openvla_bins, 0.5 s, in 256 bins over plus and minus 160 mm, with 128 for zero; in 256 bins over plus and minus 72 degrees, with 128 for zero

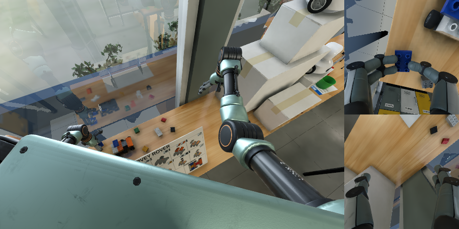R 222 -110 742, 0 49 87, -97 -21 12, 126, tips 0 -75 146, 12 74 147, -12 74 147. L -476 202 905, -1 49 87, 68 64 -36, 19, tips 0 21 130, 12 -15 131, -12 -15 131. Base. Camera 928, 0 -49 -87

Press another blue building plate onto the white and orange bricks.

128 128 128 128 128 128 255 128 128 128 128 128 128 128 128 128 181 126 93 128 97 69 9 128 128 128 128 128 128 128 128 128 128 128 128
